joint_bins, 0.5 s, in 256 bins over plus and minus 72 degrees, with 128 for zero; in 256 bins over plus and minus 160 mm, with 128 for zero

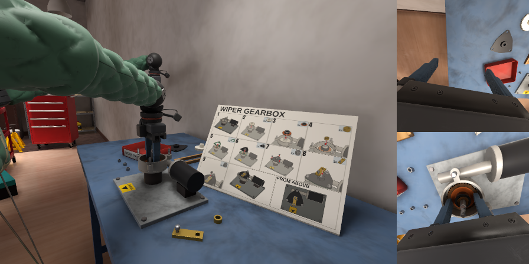R joints 113 60 -114 121 -82 81 -131, 657 -295 956, 0 0 -100, 16 -99 0, 49. L joints 106 48 -91 95 102 -100 49, 809 275 1124, 0 0 -100, 0 -100 0, 110. Torso joints 584. Camera 518 -903 1183, 44 87 -22, 90 -44 3

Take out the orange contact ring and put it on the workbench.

129 128 129 128 129 129 128 58 128 128 128 128 128 128 128 255 128
